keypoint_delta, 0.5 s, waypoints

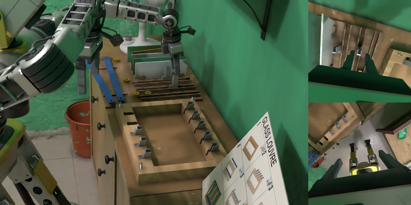R -147 615 1183, 0 100 0, -18 0 -98, 110. L 126 834 1730, 17 99 4, 24 0 -97, 32. Base. Camera 941, 2 50 87, 100 -5 0

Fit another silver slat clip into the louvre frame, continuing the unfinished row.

L500538501 B500500500
